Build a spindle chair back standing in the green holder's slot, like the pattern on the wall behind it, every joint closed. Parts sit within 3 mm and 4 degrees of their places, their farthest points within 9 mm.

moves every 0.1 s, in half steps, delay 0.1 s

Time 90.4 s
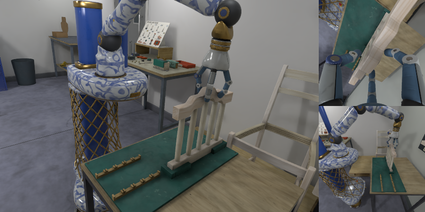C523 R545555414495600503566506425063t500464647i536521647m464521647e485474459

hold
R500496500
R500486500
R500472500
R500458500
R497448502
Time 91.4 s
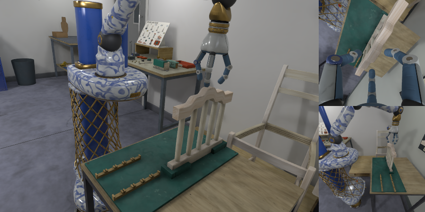C523 R543542417499600500564501423063t500464647i536521647m464521647e479465465

R456472548487518482500
R460478544487516482500
R471486534490512487500
R481492521494508492500
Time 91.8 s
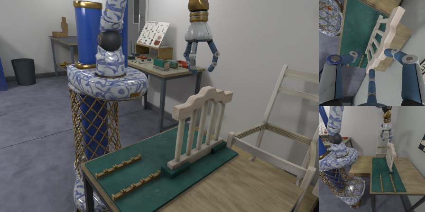C523 R535536427512599489553484416063t500464647i536521647m464521647e465451480

R492498509498506497500
hold
hold
hold
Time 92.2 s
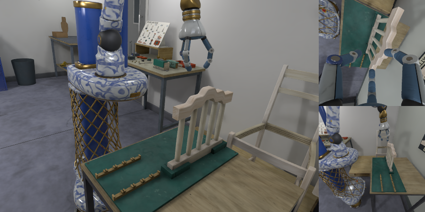C523 R532535430515598485548480415063t500464647i536521647m464521647e461448485

hold
hold
hold
hold
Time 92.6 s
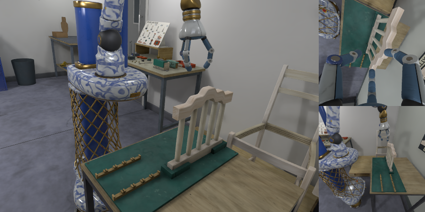C523 R532535430515598486548480415063t500464647i536521647m464521647e461448485

hold
hold
hold
hold
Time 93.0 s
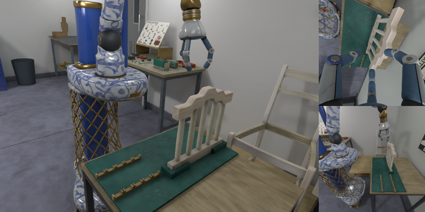C523 R532535430515598486548480415063t500464647i536521647m464521647e461448485

done
